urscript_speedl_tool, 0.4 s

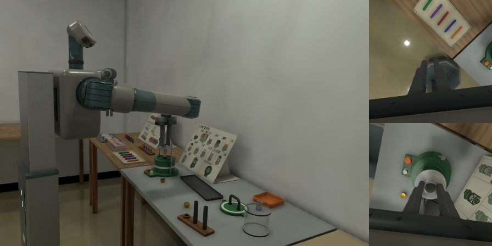R -97 409 1694, 0 100 0, 73 0 68, 33. L -475 271 1872, 0 100 0, 98 0 -19, 16. Base. Camera 1348, 1 16 99, 100 -4 0

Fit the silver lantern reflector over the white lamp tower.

speedl(in_tool([-0.001, -0.001, 0.079, 0.00, 0.00, 0.00]), a=5) # right
rq_move(209) # right
speedl(in_tool([0.000, 0.000, 0.000, 0.00, 0.00, 0.00]), a=5) # left
rq_move(223) # left
set_base([0.000, 0.000, 0.000])
